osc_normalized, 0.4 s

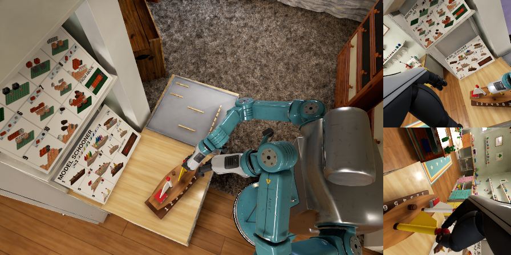R 577 -73 233, 51 -24 -82, 40 92 -2, 3, tips 15 34 124, 16 59 125, 7 44 67. L 448 71 571, 0 0 -100, -100 0 0, 96, tips 15 12 123, 21 -106 124, 4 -106 125. Base. Camera 522 294 1273, 4 -47 -88, -100 -7 0

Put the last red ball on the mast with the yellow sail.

[0.003, 0.001, -0.022, 0.000, 0.000, 0.000, 1.00, 0.000, 0.000, 0.000, 0.000, 0.000, 0.000, 0.000, 0.000, 0.000, 0.000, 0.000, 0.000, 0.000, 0.000, 0.000, -1.00, 0.000, 0.000, 0.000, 0.000, 0.000, 0.000, 0.000, 0.000, 0.000, 0.000, 0.000, 0.000]
